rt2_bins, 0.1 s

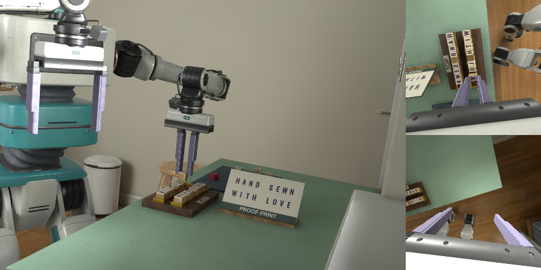R 417 -141 227, 0 0 -100, 0 -100 0, 128. L 337 272 73, 0 0 -100, -90 -43 0, 21. Base. Camera 1331 -632 418, -71 68 -17, 68 73 11

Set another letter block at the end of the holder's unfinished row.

0 128 128 128 128 128 128 0 129 128 124 128 128 128 255 128 128 128
